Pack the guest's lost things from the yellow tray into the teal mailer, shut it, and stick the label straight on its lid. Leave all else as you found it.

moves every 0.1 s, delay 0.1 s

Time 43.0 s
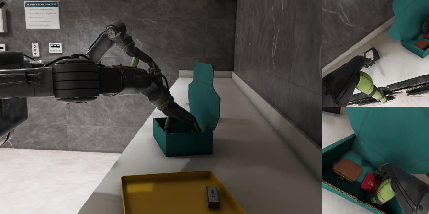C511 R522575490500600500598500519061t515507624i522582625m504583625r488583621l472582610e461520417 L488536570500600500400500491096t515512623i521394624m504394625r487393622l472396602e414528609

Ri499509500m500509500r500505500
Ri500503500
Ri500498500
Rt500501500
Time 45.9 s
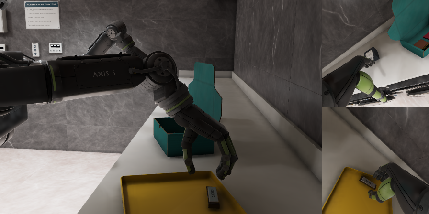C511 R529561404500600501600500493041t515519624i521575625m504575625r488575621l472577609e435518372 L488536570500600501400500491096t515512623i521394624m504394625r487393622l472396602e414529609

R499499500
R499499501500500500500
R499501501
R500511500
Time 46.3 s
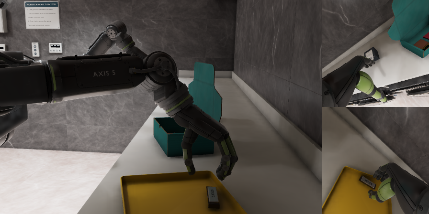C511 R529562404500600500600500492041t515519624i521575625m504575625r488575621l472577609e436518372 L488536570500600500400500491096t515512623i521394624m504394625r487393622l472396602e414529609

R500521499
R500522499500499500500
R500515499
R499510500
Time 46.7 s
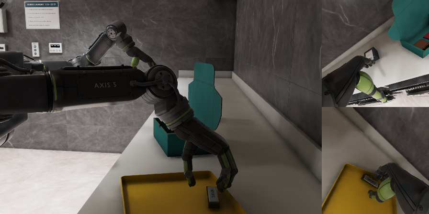C511 R529569403499600500600501493041t515519624i521575625m504575625r488575621l472577609e436521372 L488536570500600500400500491096t515512623i521394624m504394625r487393622l472396602e414529609

R498508500
R493505501
R488502501
R486502500
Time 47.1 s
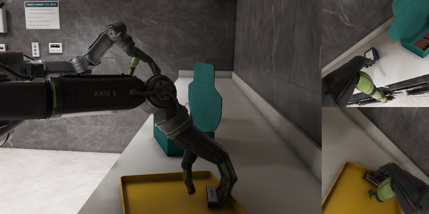C511 R528572404500600501600500493041t515519624i521575625m504575625r488575621l472577609e434522370 L488536570500600500400500491096t515512623i521394624m504394625r487393622l472396602e414529609

R487501500
R494498500
R502493500
R503492501
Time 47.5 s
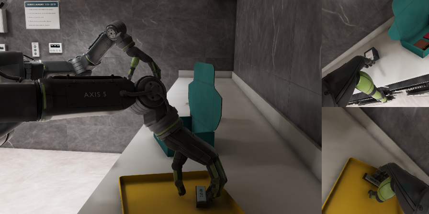C511 R525572403500600500600500493041t515519624i521575625m504575625r488575621l472577609e433522369 L488536570500600501400500491096t515512623i521394624m504394625r487393622l472396602e414529609

R501495501
hold
hold
hold
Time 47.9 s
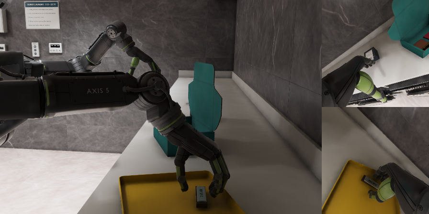C511 R526570404500600500600500493041t515519624i521575625m504575625r488575621l472577609e433522370 L488536570500600500400500491096t515512623i521394624m504394625r487393622l472396602e414529609

hold
hold
hold
R499499501
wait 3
R500503500e501498501
R501507500
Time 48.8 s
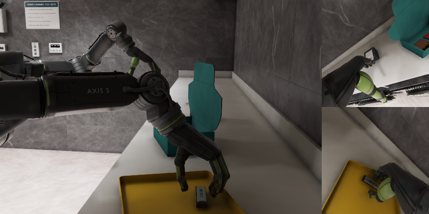C511 R526571404500600500600500493041t515519624i521575625m504575625r488575621l472577609e433521370 L488536570500600500400500491096t515512623i521394624m504394625r487393622l472396602e414529609

R502507500
R501507500499500499500
R500504500
hold
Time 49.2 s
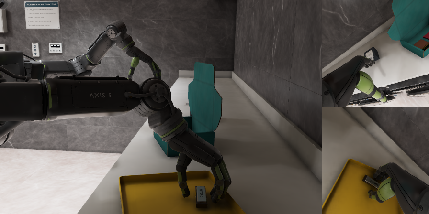C511 R527574404500600500600500493041t515519624i521575625m504575625r488575621l472577609e434522370 L488536570500600500400500491096t515512623i521394624m504394625r487393622l472396602e414528609

hold
Rt500506500i500495500m500494500r500494500l500494500
Rt500512500i500489500m500488500r500488500l500488500
Rt500512500i500488500m500488500r500488500l500488500
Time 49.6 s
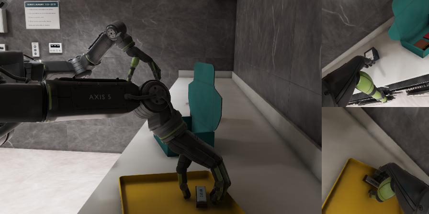C511 R527574404501600500600499493025t515527625i521567625m504567625r488567622l472568609e434522370 L488536570500600500400500491096t515512623i521394624m504394625r487393622l472396602e414528609

Rt500510500i500489500m500490500l500495500
Rt500504498i500498499m500499499r500495500l500495500
Rt501509497i500497499m500499499
Rt501514495i500495498m500498498r500498500
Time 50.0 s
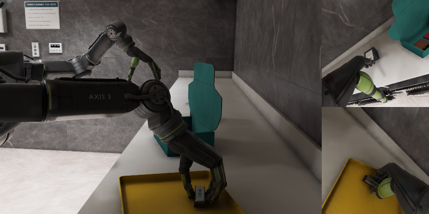C511 R527574404501600500600499493018t515530624i521564625m504563625r488561622l472562609e434522370 L488536570500600500400500491096t515512623i521394624m504394625r487393622l472396602e414528609

R499495500r500498499
R499491500i499493498m500496499r500497499l500499500
R500485500t500512497i499492498
R500482500
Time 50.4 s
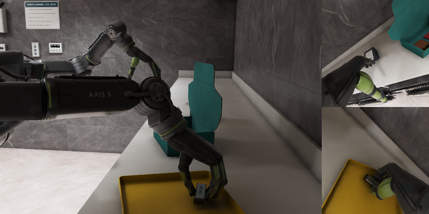C511 R527570404501600500600499493017t516531624i521564625m504563625r487561622l472561609e434521370 L488536570500600500400500491096t515512623i521394624m504394625r487393622l472396602e414528609

R499480500
R499481501
R499486501
R499493500
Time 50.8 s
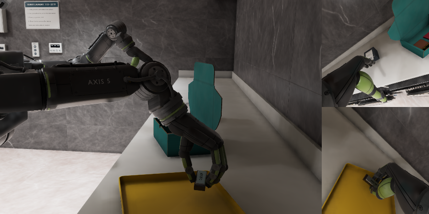C511 R527564404501600500600499493017t516531624i521564625m504563625r487561622l472561609e434519370 L488536570500600500400500491096t515512623i521394624m504394625r487393622l472396602e414528609

hold
hold
hold
R499495514500498500500
R499491530500495500500e511493510
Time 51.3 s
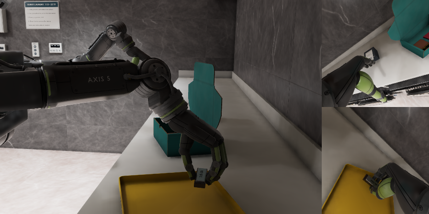C511 R527564405500600500600500494017t516531624i521564625m504563625r487561622l472561609e434519371 L488536570500600501400500491096t515512623i521394624m504394625r487393622l472396602e414528609

R500487544500493500500t499512497e514491514
R499486550500493500500e518493518
R499485554500492500500e519492521
R499486554501492501500e520491524
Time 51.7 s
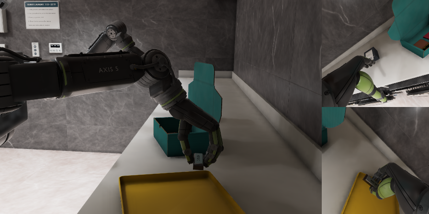C511 R526559423500600500600500503017t515531624i521564625m504563625r487561622l472561609e441515378 L488536570500600500400500491096t515512623i521394624m504394625r487393622l472396602e414529609

R499486553501492501500e520491526
R499486553500492500500e519493527
R498487554500493499500e519492530
R498489554501494500500t498513496m500497499e518492532
